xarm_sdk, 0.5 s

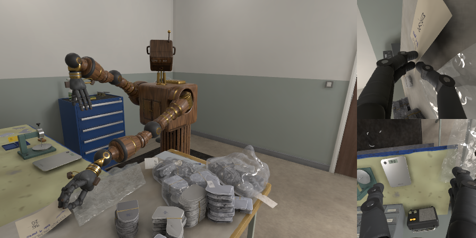R 683 3 316, -3 -1 -100, 2 100 -1, 126, tips 0 -75 145, 23 74 147, 0 74 147, -23 74 147. L 951 403 38, 85 36 -39, -37 -15 -92, 0, tips 0 7 145, 23 -6 146, 0 -10 147, -23 -61 147. Camera 1193 1117 547, -74 -61 -26, -64 77 1
right.set_servo_cartesian([683.4, 2.9, 315.7, -179.4, -1.7, 178.7])
right.set_gripper_position(850)
right.move_thumb(0.0, -75.3, 145.1)
right.move_index(23.0, 73.6, 146.7)
right.move_middle(0.0, 73.6, 146.7)
right.move_ring(-23.0, 73.6, 146.7)
left.set_servo_cartesian([951.0, 402.5, 38.2, -113.2, 0.4, -67.4])
left.set_gripper_position(0)
left.move_thumb(0.0, 7.4, 145.0)
left.move_index(23.0, -6.4, 145.7)
left.move_middle(0.0, -9.6, 146.6)
left.move_ring(-23.0, -60.9, 146.6)

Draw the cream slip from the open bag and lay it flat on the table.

right.set_servo_cartesian([683.6, 3.0, 315.8, -179.5, -1.7, 178.7])
left.set_servo_cartesian([951.1, 405.0, 37.7, -113.3, 0.4, -66.9])
left.move_thumb(0.0, 5.1, 143.7)
left.move_index(23.0, -7.8, 146.1)
left.move_middle(0.0, -7.9, 145.6)
left.move_ring(-23.0, -60.1, 146.6)
